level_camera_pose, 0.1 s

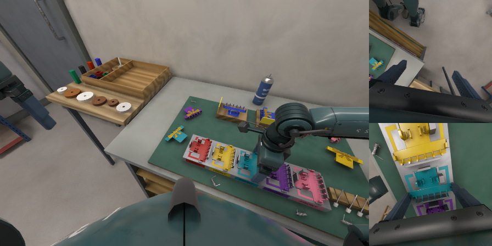R 238 422 221, 1 100 3, 37 -3 93, 99. L -343 204 199, 0 100 0, -100 0 0, 110. Base. Head 0 46. Camera 1309, 0 72 70, 100 0 0
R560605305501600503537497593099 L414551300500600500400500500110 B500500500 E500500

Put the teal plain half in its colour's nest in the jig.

R560606305500600500537500593092
